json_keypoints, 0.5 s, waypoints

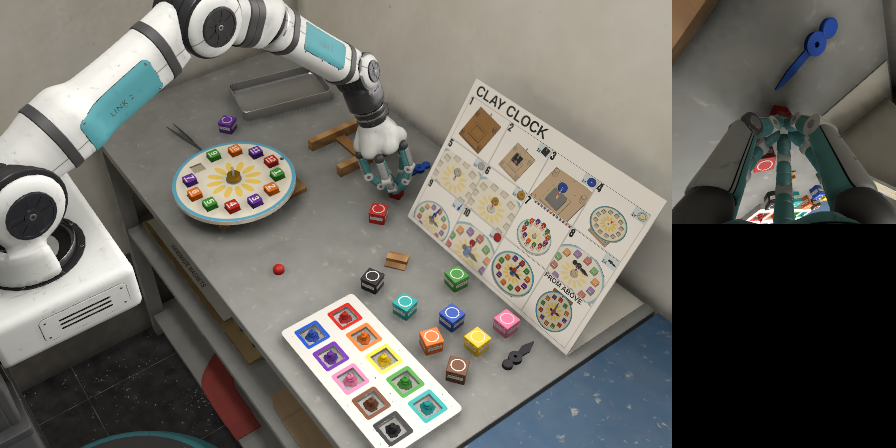R 747 57 817, 16 -28 -95, -13 -95 26, 11, tips 0 -14 148, 12 -4 147, 8 11 147, -8 11 147, -12 -4 147. Base. Camera -1 -877 1838, 39 61 -69, 82 -57 -3
{"arm": {"points": [727.7, 91.2, 930.9, 748.9, 72.0, 813.4, 744.6, 42.1, 821.6], "thumb": [0.0, -14.2, 147.6], "index": [12.1, -3.7, 147.0], "middle": [7.6, 10.9, 147.0], "ring": [-7.9, 10.8, 147.2], "little": [-12.2, -3.9, 147.1]}, "base": [0.0, 0.0, 0.000]}

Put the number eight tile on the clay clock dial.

{"arm": {"points": [741.8, 83.5, 963.9, 757.9, 93.3, 841.9, 738.1, 38.5, 848.9], "thumb": [0.0, -27.6, 146.3], "index": [26.1, -8.7, 146.4], "middle": [16.3, 22.2, 146.5], "ring": [-16.3, 22.2, 146.5], "little": [-26.1, -8.8, 146.5]}, "base": [0.0, -0.2, 0.000]}
